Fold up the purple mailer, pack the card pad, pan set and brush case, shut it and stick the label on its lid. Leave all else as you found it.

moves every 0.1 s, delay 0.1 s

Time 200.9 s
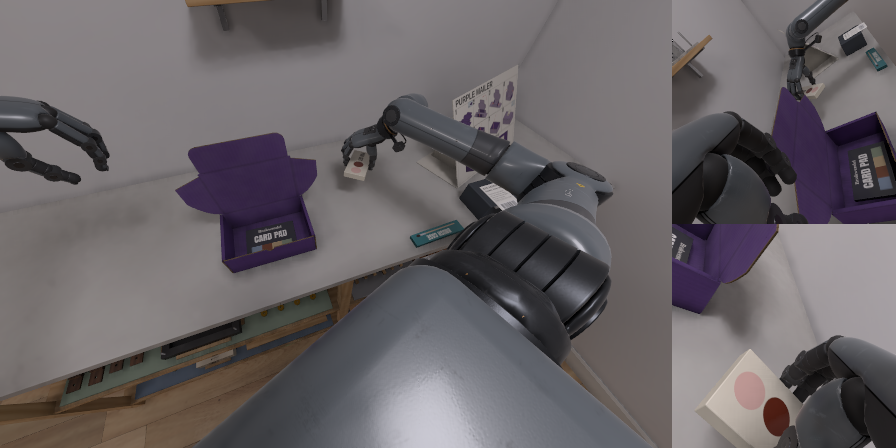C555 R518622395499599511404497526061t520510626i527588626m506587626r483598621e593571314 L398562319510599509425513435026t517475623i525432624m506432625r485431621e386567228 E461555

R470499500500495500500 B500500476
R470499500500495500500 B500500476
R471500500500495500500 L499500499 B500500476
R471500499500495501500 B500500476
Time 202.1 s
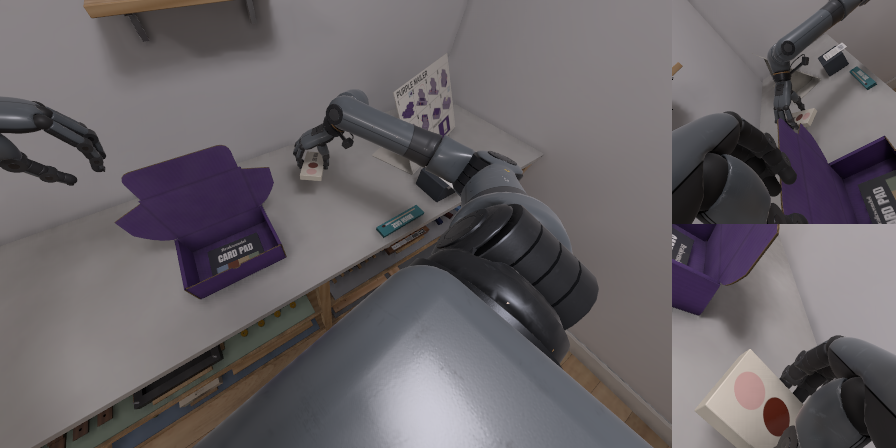C555 R481622393497599511400497505061t520510626i527588626m506587626r483598621e572577329 L397562318510599509426513434026t517475623i525432624m506432625r485431621e386567228 E461555

R478499495500496500500 L499500497 B500500484
R478499495500496500500 L498500497500499500500 B500500485
R480500495500497500500 L498500498 B500500486
R482499496501497501500 L499499498 B500500487
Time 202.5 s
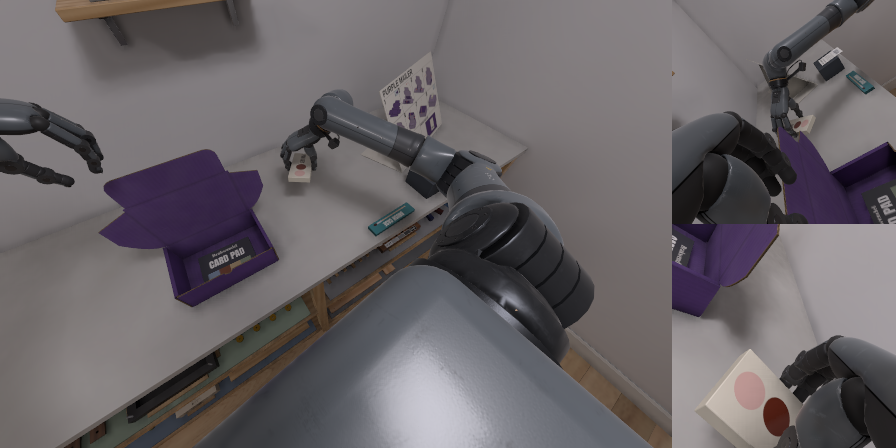C555 R471622391497599510400497500061t520510626i527588626m506587626r483598621e565579332 L396562317510599509427513433026t517475623i525432624m506432625r485431621e385568227 E461555

R484499497501497500500 L499499498 B500500488
R485499496500497500500 L499500498 B500500489
R486500496 L498500497500499500500 B500500491
R487500496500498500500 L498500497 B500500492
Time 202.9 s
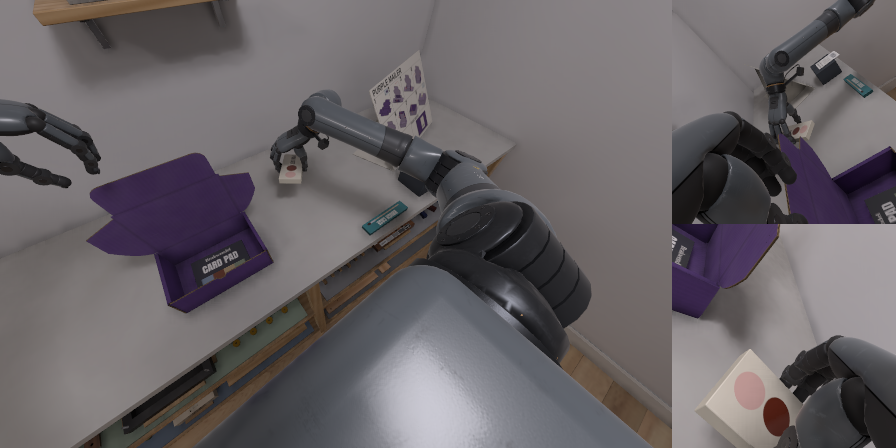C555 R463622390496599510400497496061t520510626i527588626m506587626r483598621e559580333 L395562316510599509427513433026t517475623i525432624m506432625r485431621e385568227 E461555

R489499496500498500500 L498500497 B500500493
R491499497500498500500 L498500497500499500500 B500500494
R493500498 L498500497 B500500496
R493499498500499500500 L498500497 B500500498
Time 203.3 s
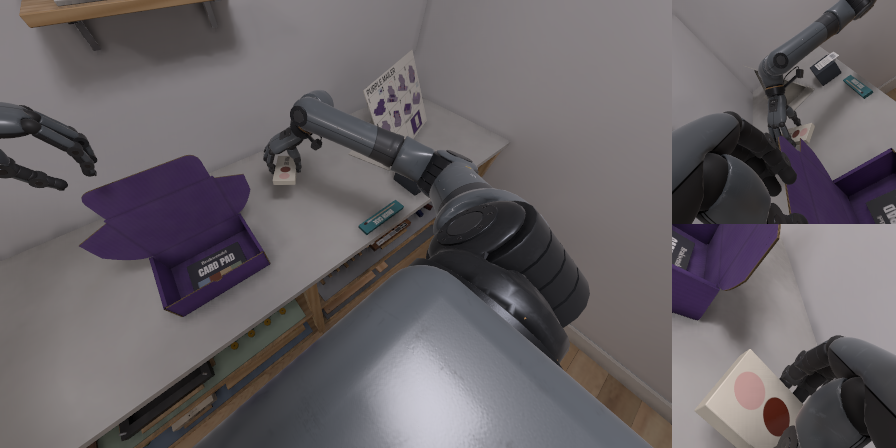C555 R459622388496599510400497493061t520510626i527588626m506587626r483598621e555581334 L394562315509599509428513432026t517475623i525432624m506432625r485431621e385568226 E461555

R494499498 L497500497
R496499498500499500500 L497499497500499500500
R497500499 L498499497
hold
